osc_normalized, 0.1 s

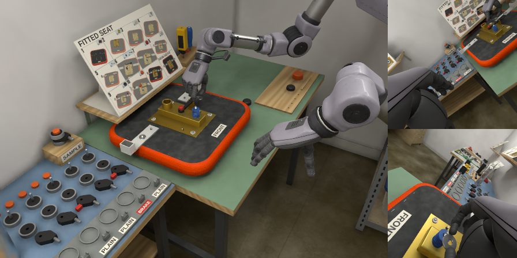R 544 -245 148, 1 3 -100, 72 69 3, 11, tips 16 27 108, 22 61 110, 5 44 69, -12 41 60, -27 38 55. L 475 325 325, 6 7 -100, -74 67 0, 96, tips 15 12 123, 26 -105 124, 5 -106 125, -16 -106 122, -40 -102 103. Base. Camera 789 858 893, -16 -77 -62, -97 22 -3

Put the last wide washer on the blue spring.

[0.033, 0.022, -0.002, 0.000, 0.000, 0.000, 0.85, 0.000, 0.000, 0.000, 0.000, 0.000, 0.000, 0.000, 0.000, 0.000, 0.000, 0.000, 0.000, 0.000, 0.000, 0.000, 0.000, 0.000, 0.000, 0.000, 0.000, 0.000, -1.00, 0.000, 0.000, 0.000, 0.000, 0.000, 0.000, 0.000, 0.000, 0.000, 0.000, 0.000, 0.000, 0.000, 0.000, 0.000, 0.000, 0.000, 0.000]
